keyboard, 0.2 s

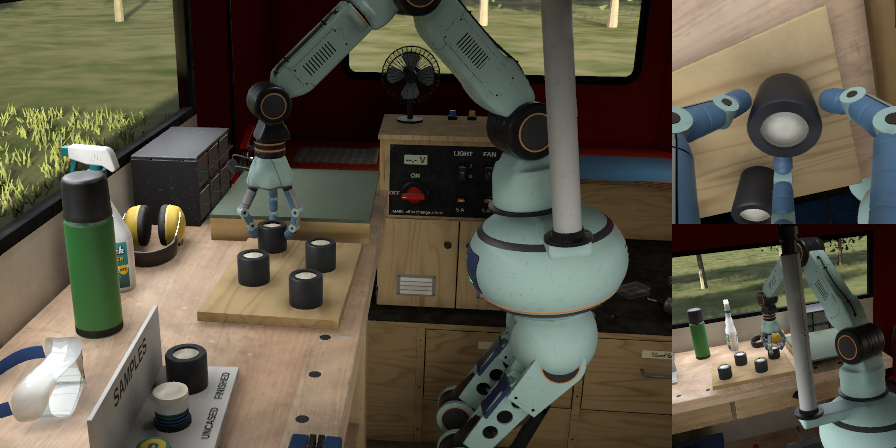R -127 541 1526, 0 100 1, 86 0 52, 61, tips 0 -38 146, 34 20 147, -34 18 147. Base. Camera 609, 0 33 94, 100 0 0

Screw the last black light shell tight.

> z2 thumb 0 -1 0
